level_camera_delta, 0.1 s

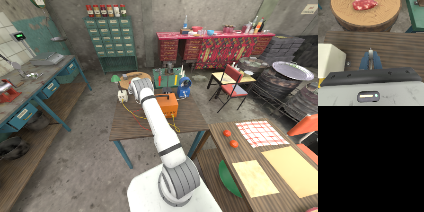R -234 685 883, -9 72 68, 98 -8 21, 12. Base. Camera 757, 0 70 71, 100 0 0

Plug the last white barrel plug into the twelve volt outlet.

R507492445496502491488 B500500500
